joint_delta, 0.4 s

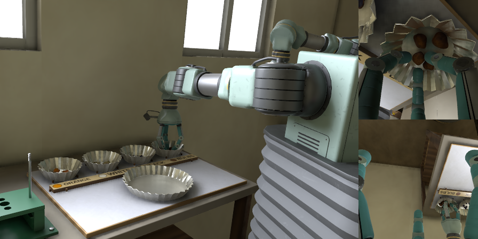R joints 103 23 -84 104 -117 121 132, 448 -64 258, 0 0 -100, 0 100 0, 142, tips 0 -82 147, 71 41 147, -71 41 147. L joints 83 13 -100 26 -114 107 -23, 637 239 41, -17 0 -98, 98 -1 -17, 24, tips 0 20 146, 17 -10 146, -17 -10 146. Torso joints 347. Base. Camera -560 646 468, 91 -33 -24, -32 -94 9

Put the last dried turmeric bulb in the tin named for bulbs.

L545608526749476454663503t500501500i501500500m498500500 B500500500
